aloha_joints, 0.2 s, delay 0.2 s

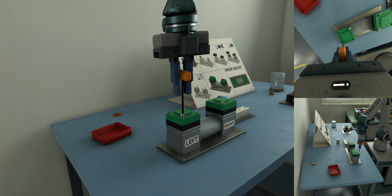R joints -25 7 15 109 -2 66 57, 380 257 167, -1 -1 -100, -28 -96 1, 15. Torso joints 430. Base. Camera 44 563 275, 82 -51 -26, -55 -83 -6
[-0.441, 0.115, 0.256, 1.897, -0.034, 1.144, 0.992, 0.14, 0.430, 0.000, 0.000, 0.000]

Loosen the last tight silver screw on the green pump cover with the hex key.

[-0.500, 0.114, 0.192, 1.895, -0.026, 1.142, 1.930, 0.00, 0.430, 0.000, 0.000, 0.000]
